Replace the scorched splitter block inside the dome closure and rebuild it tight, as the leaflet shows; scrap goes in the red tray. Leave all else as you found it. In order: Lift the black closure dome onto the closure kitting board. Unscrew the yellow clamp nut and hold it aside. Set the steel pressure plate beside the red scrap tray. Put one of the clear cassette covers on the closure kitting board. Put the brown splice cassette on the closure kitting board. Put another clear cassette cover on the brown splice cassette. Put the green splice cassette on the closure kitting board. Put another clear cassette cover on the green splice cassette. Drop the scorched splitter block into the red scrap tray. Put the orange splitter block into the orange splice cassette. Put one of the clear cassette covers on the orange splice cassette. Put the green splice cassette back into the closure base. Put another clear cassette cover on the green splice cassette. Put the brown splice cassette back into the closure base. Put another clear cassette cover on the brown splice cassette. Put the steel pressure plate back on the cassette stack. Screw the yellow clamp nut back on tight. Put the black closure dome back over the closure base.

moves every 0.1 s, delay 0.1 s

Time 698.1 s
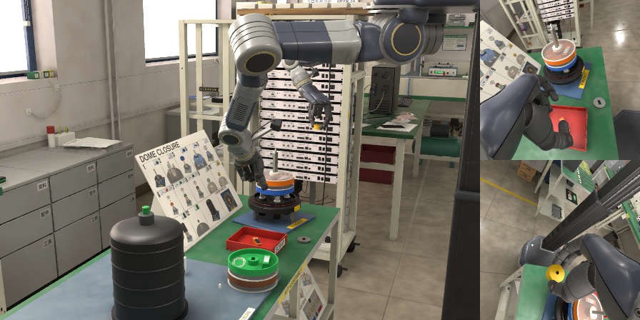C514 R570576691500600500571500429024t515525624i524563625m506563625r490543556l478542551e620504695 L518603584538593503507500400023t517479606i517427608m506456574r490460566l479461559e511506499

L492521451500494500500
L492521450500494500500
L492522451500494500500
L492522452500494500500
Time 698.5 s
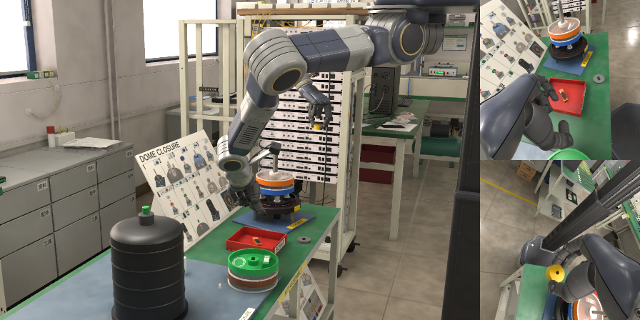C514 R570576691500600500571500429024t515525624i524563625m506563625r490543556l478542551e620504695 L514613563537592507518500402023t517479606i517427608m506456574r490460566l479461559e521513482

L492521453499494500500
L493521457499494501500e524518480
L496522471500495501500e523525486
L499520485500496500500e514523496
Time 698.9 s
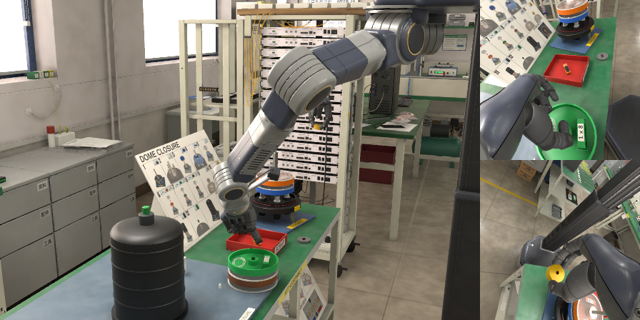C514 R570576691500600500571500429024t515525624i524563625m506563625r490543556l478542551e619504695 L510623544536593510527500404023t517479606i517427608m506456574r490460566l479461559e532522473

L500512494
hold
hold
hold
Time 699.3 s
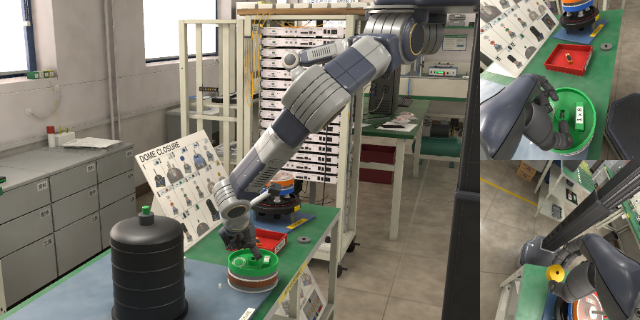C514 R570576691500600500571500429024t515525624i524563625m506563625r490543556l478542551e619504695 L510627541536593511529500404023t517479606i517427608m506456574r490460566l479461559e533525473

hold
L501500499
L501504499
L501512500
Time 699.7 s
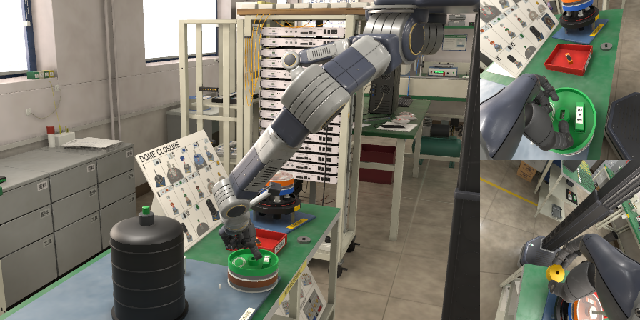C514 R570576691500600500571500429024t515525624i524563625m506563625r490543556l478542551e619504695 L510628541536593511529500404023t517479606i517427608m506456574r490460566l479461559e533525473

L501516501
L501514501
L501509500
hold
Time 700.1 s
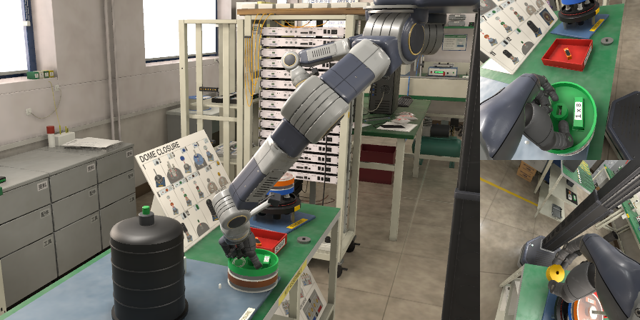C514 R570576691500600500571500429024t515525624i524563625m506563625r490543556l478542551e619504695 L510634542536593511529500404023t517479606i517427608m506456574r490460566l479461559e534530476

hold
Ri498490497m500495499
hold
hold
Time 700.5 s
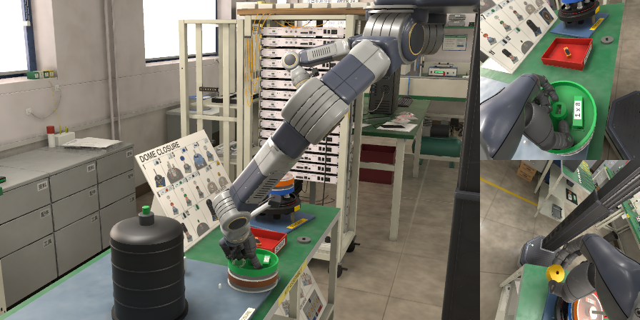C514 R570576691500600500571500429024t515525624i524564625m506564626r490543556l478542551e619504695 L510634542536593511529500404023t517479606i517427608m506456574r490460566l479461559e534530476

hold
L500500500
hold
L501500501
hold
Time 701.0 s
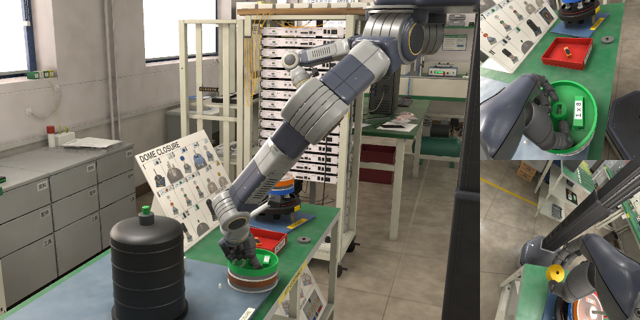C514 R570576691500600500571500429024t515525624i524564625m506564626r490543556l478542551e619504695 L510635542536593511529500404023t517479606i517427608m506456574r490460566l479461559e533530476

hold
Lt500496500i500505500
L501499499t500495500
Li500505500
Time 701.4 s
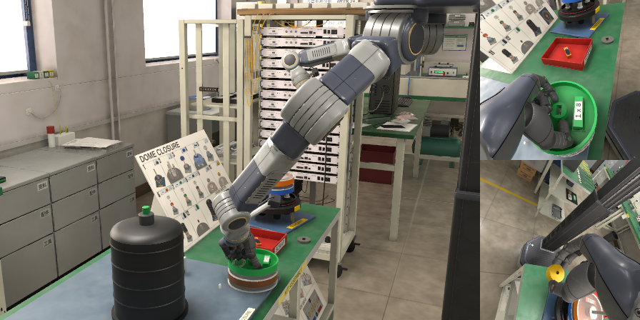C514 R570576691500600500571500429024t515525624i524564625m506564626r490543556l478542551e619504695 L510635542536593511529500404018t517476606i517431608m506456574r490460566l479461559e533530476

Li501505500
Lt501498500i501505500
Li500501500
Lt500499499i500503498m500500499
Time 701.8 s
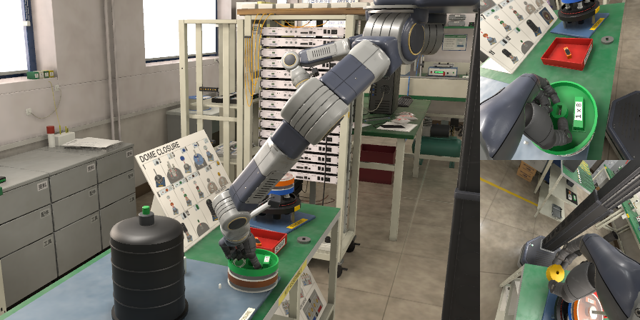C514 R570576691500600500571500429024t515525624i524564625m506564626r490543556l478542551e619504695 L510634542536593511529500404014t517474607i518434609m506456574r490460566l479461559e534530476

Lt500495498i501506497m500500497r500500497l501500498
L501499500t500492497i502509496
L501494500m500500497r500500497l501500497
L501487501t501491497i502510496m500500497r500500497
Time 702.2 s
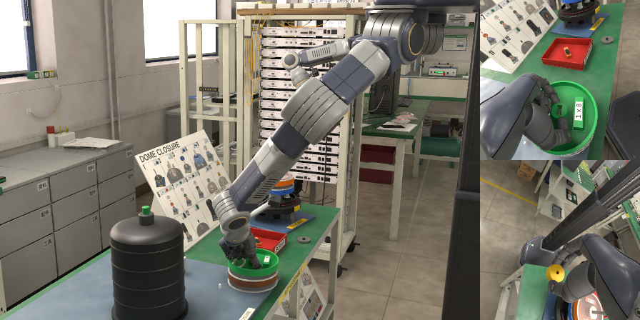C514 R570576691500600500571500429024t515525624i524564625m506564626r490543556l478542551e619504695 L510634542536593511529500404013t517473606i518435608m506456571r490460563l479461557e533530476

L502481508500502500500m500500497l501500498
L504477517500504500500m500500497r500500497l500500498
Rm500494497 L506475530500505500500i501511495m500500497l500500498
L508475539500505500500m500500497r500499497l500500498
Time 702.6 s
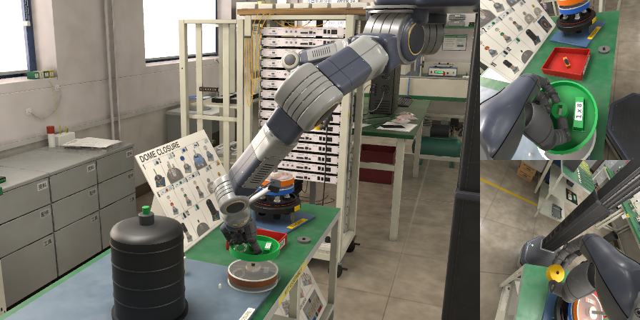C514 R570576691500600500571500429024t515525624i524564625m506564626r490543556l478542551e619504695 L511624549536593509524500403013t517473607i518435608m506456567r490460560l479461554e528522477

L509475544500506500500
L509475545501506500500m500500497r500499498l500499498
L509475544501506500500
L509475543500506500500
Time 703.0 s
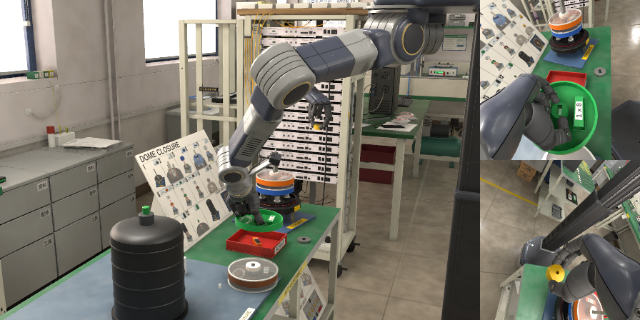C514 R570576691500600500571500429024t515525624i524564625m506563625r490543556l478542551e619504695 L515613569537593506515500401013t518473607i517435608m506456563r490459557l479460552e518514488

L509475544500506500500t500491496m500499499r500499499l500499499
L509475544501505500500e482485535
L510475544501506500500e485485535
L509475544500506500500r499499499l500499500e487487538
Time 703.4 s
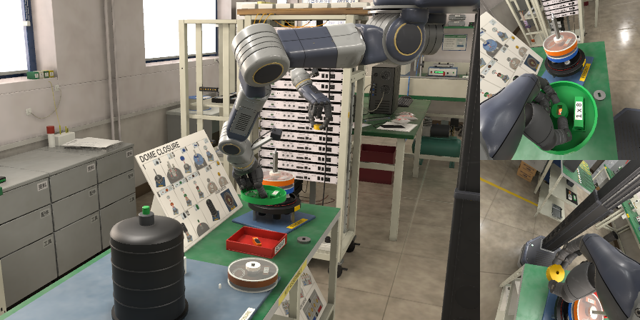C514 R570576691500600500571500429024t515525624i524564625m506563625r490543556l478542551e620504695 L519603589538593502506500400013t517473607i517435608m506455562r490458556l478459551e509506504

L509474544500506500500
L509474543501506500500
L509475543501506500500
L509476543500505500500
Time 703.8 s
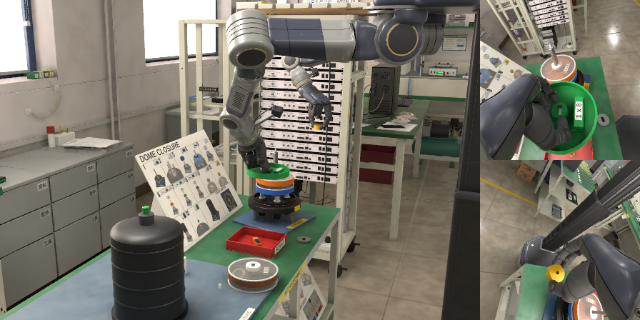C514 R570576691500600500571500429024t515525624i524564625m506563625r490543556l478542551e620504695 L523592609538593499496500400013t517473607i517435608m506455562r490457556l478458551e506499521

L509477544500505500500
L509479546501506500500
L509485545501506500500
L509490543500506501500
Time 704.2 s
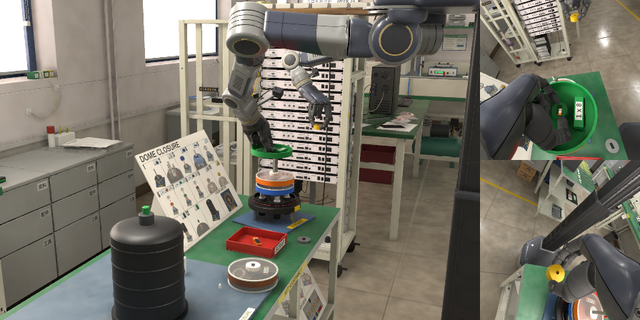C514 R570576691500600500571500429024t515525624i524564625m506563625r490543556l478542551e620504695 L527583629538593495487500401013t517473607i517435608m506455562r490457556l478458551e507496540

L509495539500505501500
L508497535501504500500
L506500528501503500500
L504502521500503500500
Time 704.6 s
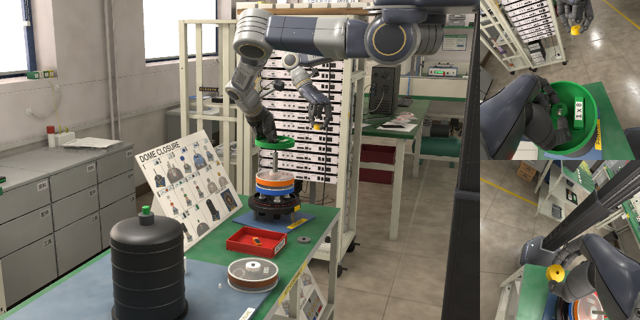C514 R570576691500600500571500429024t515525624i524564625m506563625r490543556l478542551e620504695 L530582646537593493480500402013t517473607i517435608m506455562r490457556l478458551e512500555

L503505512500503500500
L502508505
hold
L501501498
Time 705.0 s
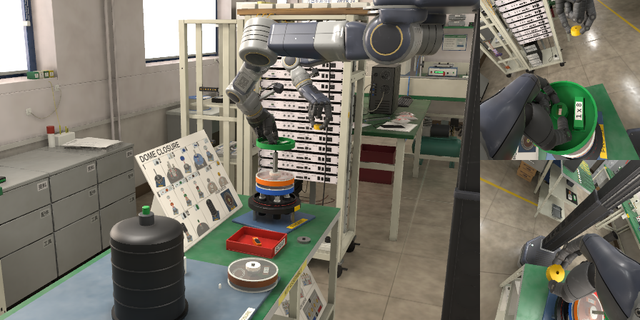C514 R570576691500600500571500429024t515525624i524564625m506563625r490543556l478542551e620504695 L531585650537593491478500403013t517473607i517435608m506455562r490457556l478458551e514504560

L500499498
hold
hold
L501501499499500499500
L500502498498500497500
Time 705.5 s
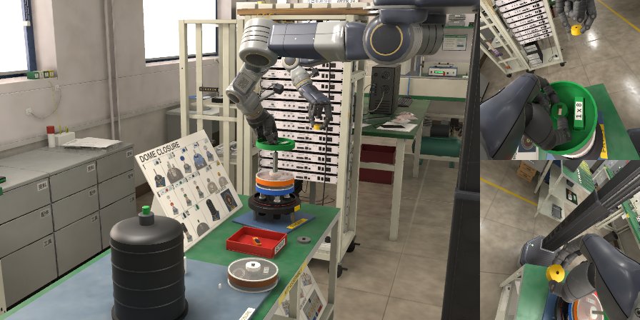C514 R570576691500600500571500429024t515525624i524564625m506563625r490543556l478542551e620504695 L531585650537593491478500402013t517473607i517435608m506455562r490457556l478458551e514504561

L500503498
L501504498
L501505498
L501505498
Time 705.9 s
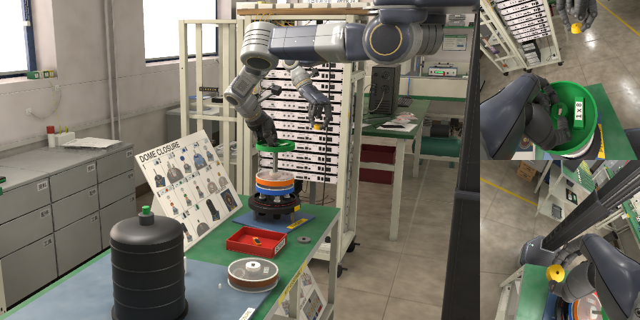C514 R570576691500600500571500429024t515525624i524564625m506563625r490543556l478542551e620504695 L531587649539591490478499402013t517473607i517435608m506455562r490457556l478458551e515506561

L501504499
L501504499
L501505498
L500505498
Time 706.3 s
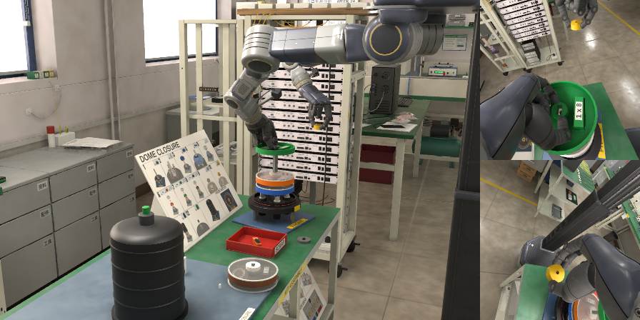C514 R570576691500600500571500429024t515525624i524564625m506563625r490543556l478542551e620504695 L531590650539591490478499403013t517473607i517435608m506455562r490457556l478458551e515508562

L500503498
hold
hold
hold
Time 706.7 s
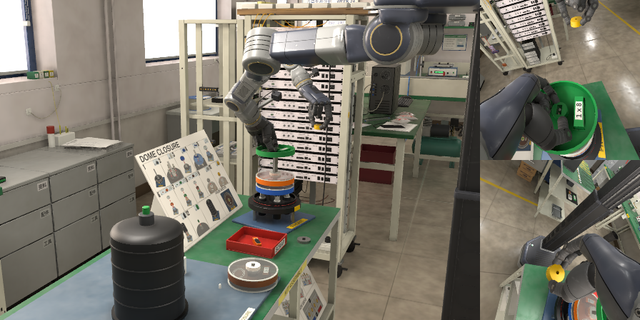C514 R570576691500600500571500429024t515525624i524564625m506563625r490543556l478542551e620504695 L531591649539591490478499402013t517473607i517435608m506455562r490457556l478458551e515509562

L500500499
L500506499
L500514499
L500520499
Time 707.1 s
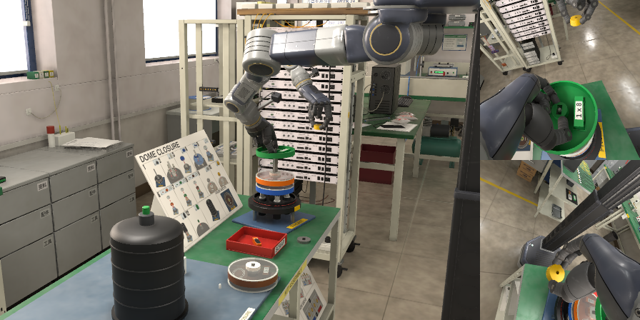C514 R571576691500600500571500429024t515525624i524564625m506563625r490543556l478542551e620504695 L531593649539591490478499403013t518473607i517435608m506455562r490457556l478458551e516512563

L500522499
Rt501517495i498489496m500495498 L500520499
L500516499
L500512499
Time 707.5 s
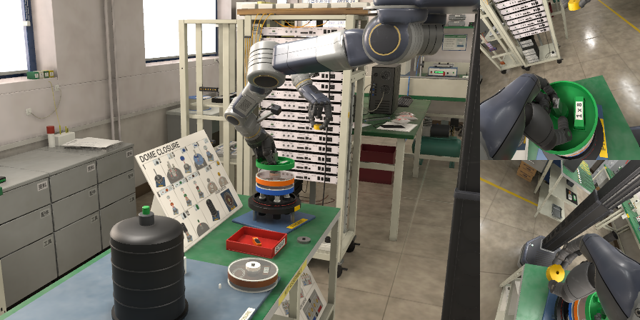C514 R570576691500600500571500429024t515525624i524563625m506564625r490543556l478542551e620504695 L531603649539591490478499403013t518473607i517435608m506455562r490457556l478458551e519519565

L500509499
hold
hold
hold
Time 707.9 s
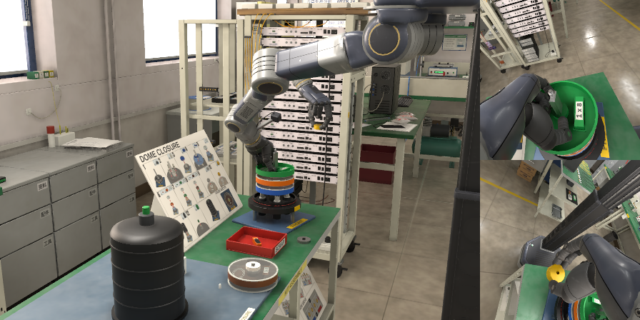C514 R570576691500600500571500429024t514525624i524563625m506564625r490543556l478542551e620504695 L531606649539592490478499403013t518473607i518435608m506455562r490457556l478458551e520521565

Lt499495498i501505498
Lt500501500i500501500
Lt500502500i500499500
L501500498t500503500i500497500
L501500498t499504500i499496500
Lt499507500i499491500m500501503r500501502l500501501
Li499492499m500501507r501503503l500500503
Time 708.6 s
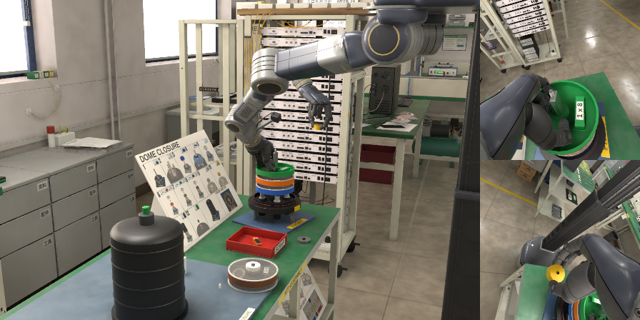C514 R570576691500600500571500429024t514525624i524563625m506564625r490543556l478542551e620504695 L530606650539592490478499402020t517478607i517431608m506455563r490457556l478458551e520521565

Lt499503499m500502507r500502506l501502505
Lm500500506r500501504l501502508
Lm500500505l501502507
L501495498r500500502l501501506
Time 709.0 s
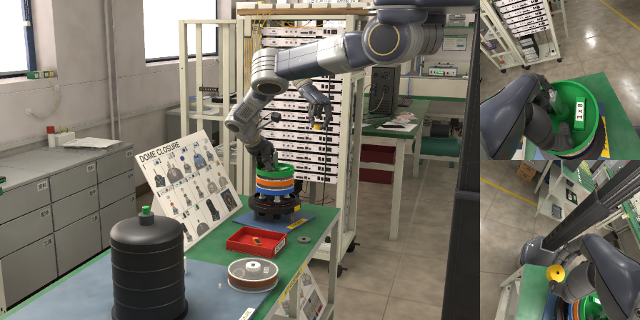C514 R570576691500600500571500429024t514525624i524563625m506564625r490543556l478542551e620504695 L531606649539592490478499402027t516482606i516424607m506457571r490460562l478461558e520521565

L501489498r500500502l501500504
L501482498r500500502l501500501
L500476499m500500501r500500502l500500499
L501470499r500500502l500499497
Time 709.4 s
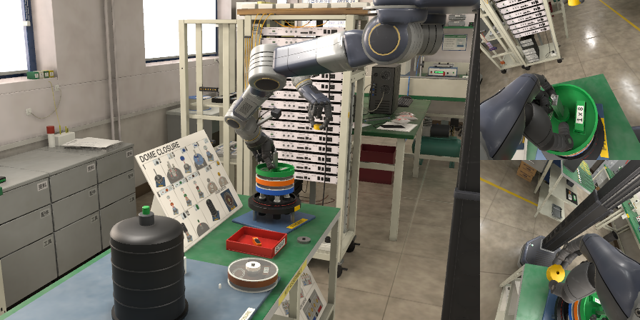C514 R570576691500600500571500429024t514525624i524563625m506564625r490543556l478542551e620504695 L531601649539592490478499402027t516482606i516424607m506457574r490460564l479461562e517515563

L501466498l500500498
Rt503517496 L499467489500499500500l500500499
L496473473500496500500
L493484459500494500500
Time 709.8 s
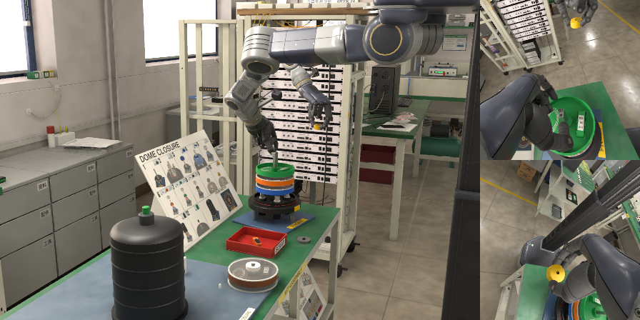C514 R570576692500600500571500429024t515525624i524563625m506564625r490543556l478542551e620504695 L530587647539592491480499402027t516482606i516424607m506457574r490460566l479461560e512503555

L492495449500493500500
L491505446500493500500
L491513447500494500500
L492518449500495500500
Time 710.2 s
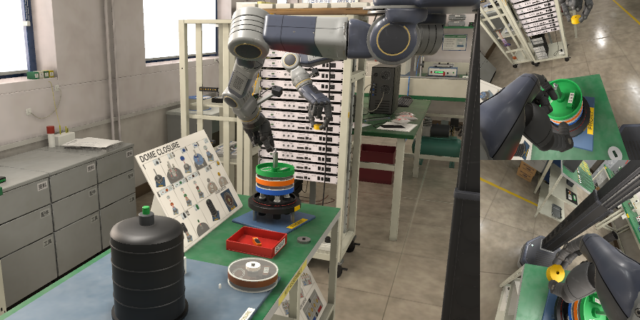C514 R570576691500600500571500429024t515525624i524563625m506564625r490543556l478542551e620504695 L526586625539592495490499400027t516482606i516424607m506457574r490460566l478461560e506498534

L492521450500495500500
L492523450500494500500
L492523450500494500500
L492523451500494500500
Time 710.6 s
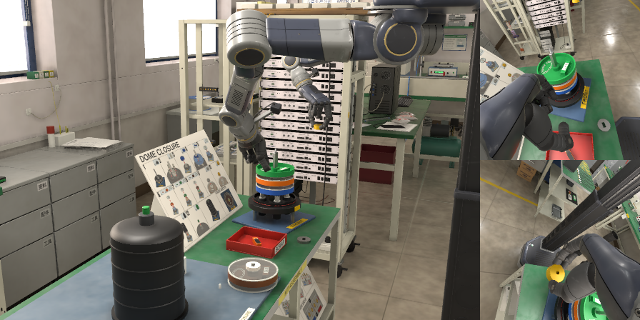C514 R570576691500600500571500429024t515525624i524563625m506564625r490543556l478542551e620504695 L522596603539592499499499400027t516482606i516424607m506457574r490460566l478461560e507503514

L492524451500494500500
L492524451500494501500
L492523451500494501500
L492523451500495500500
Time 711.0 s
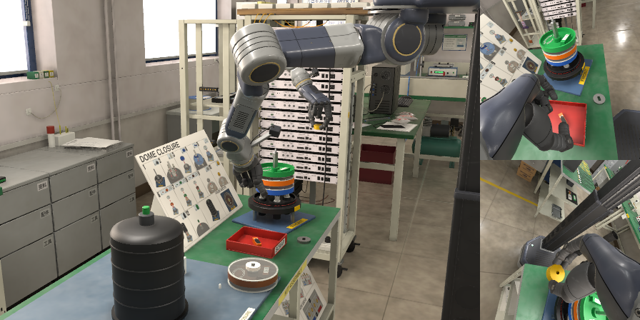C514 R570576691500600500571500429024t515525624i524563625m506564625r490543556l478542551e620504695 L517607582538592503509500400027t516482606i516424607m506457574r490460566l478461560e513510495

L492524451500495500500
L491524451500494501500
L491523451500494501500e526519471
L493523453499494500500e526520476
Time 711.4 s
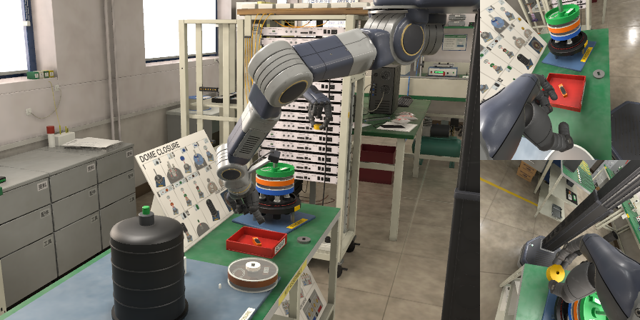C514 R570576691500600500571500429024t515525624i524563625m506564625r490543556l478542551e620504695 L513617560537593507518500402027t516482606i516424607m506457574r490460566l478461560e524518480

L493523455499494500500e523517482
L494523463500495501500
L497523478500496501500
L499517490
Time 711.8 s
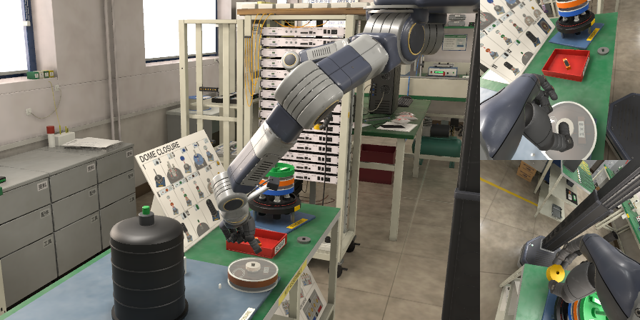C514 R570576691500600500571500429024t515525624i524563625m506564625r490543556l478542551e619504695 L510628543536593510526501404027t516482606i516424607m506457574r490460566l478461560e533526475

L500507497499499500500
L500501500
L501499500500500500500
hold
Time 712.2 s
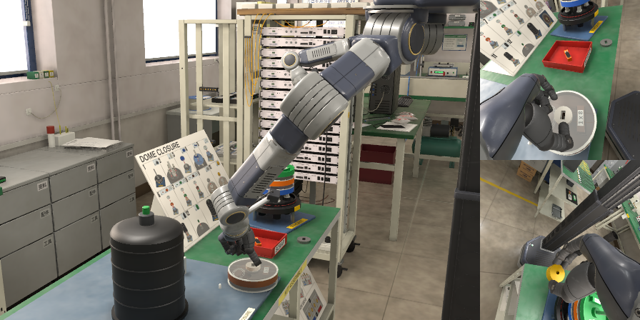C514 R570576691500600500571500429024t515525624i524563625m506564625r490543556l478542551e619504695 L509631542536593510528500404027t516482606i516424607m506457574r490460566l478461560e533528475

hold
L501508500
L502516500e504516506
L502516500e506518505
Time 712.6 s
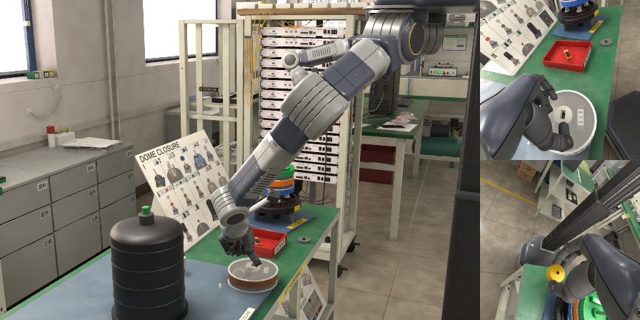C514 R570576691500600500571500429024t515525624i524563625m506564625r490543556l478542551e619504695 L510634542536593511528500404027t516482606i516424607m506457574r490460566l478461560e534531476

L501512499e505514504
L501506500e503508503
hold
hold
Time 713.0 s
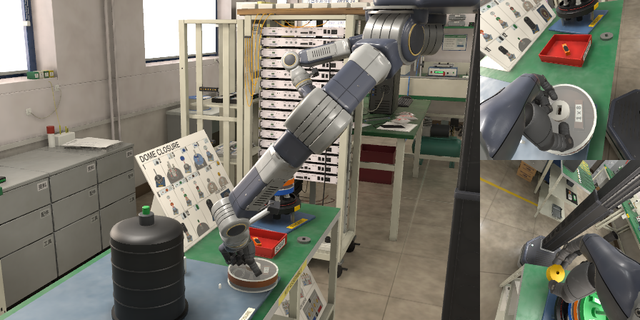C514 R570576691500600500571500429024t515525624i524563625m506564625r490543556l478542551e619504695 L510638542536593511528500404026t516482606i516424607m506457574r490460566l478461560e536535477

hold
Lt500497500i500504500
Lt500496500
Li500505500
Lt500497500i500504500
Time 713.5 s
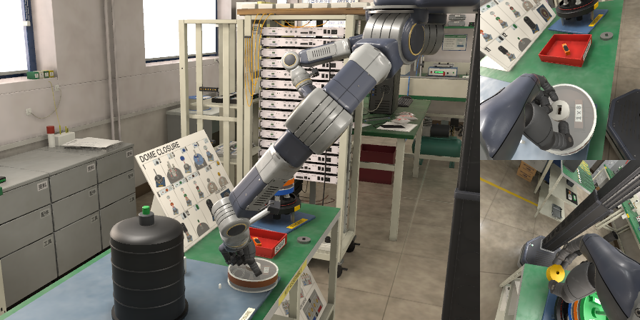C514 R570576691500600500571500429024t515525624i524563625m506564625r490543556l478542551e619504695 L510638542536593511528500404021t517479606i517429607m506457574r490460566l478461560e536535477

Li500502500
Lt500498500i500499500
Lt499501500i500502500
Lt500499500i501505499m500500498r500500498l501499498
Lt500496499i501507498m500500497r500500497l501500497
Lt500495499m500500497r500500497l501500497
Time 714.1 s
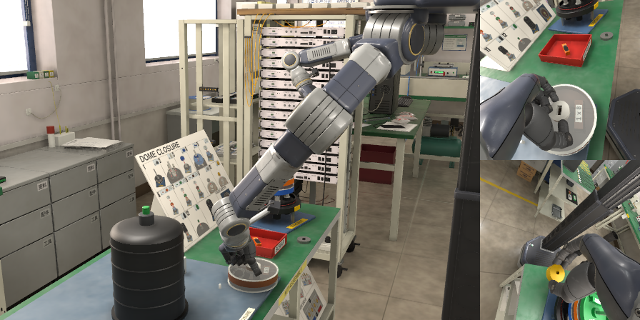C514 R570576691500600500571500429024t515525624i524563625m506564625r490543556l478542551e619504695 L510638542536593510528500404019t517478606i517431607m506457573r490460565l479461559e536535477

L501499499t500494499i501506499m500500497r500500497l501500497
L501494499t500497499i501504499m500500497r500500497
L501488501t500498499m500500497r500500497l500500498
L502481508500502500500i500504499m500500497l500500498
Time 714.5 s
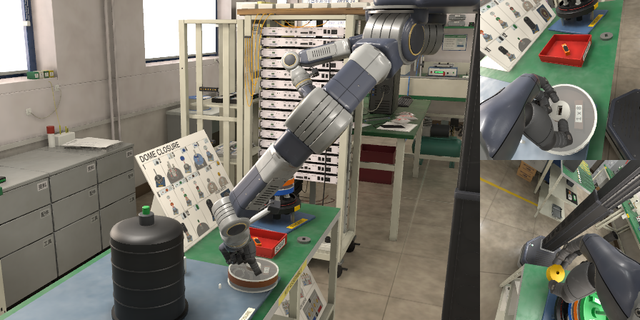C514 R570576691500600500571500429024t515525624i524563625m506564625r490543556l478542551e619504695 L510636542536593511528500404018t517477606i517431608m506457569r490460561l479461555e535533476

L504476517500503500500m500500497r500499498l500499498
L506474530500505500500m500499498
L508474539500506500500
L509474544501506500500
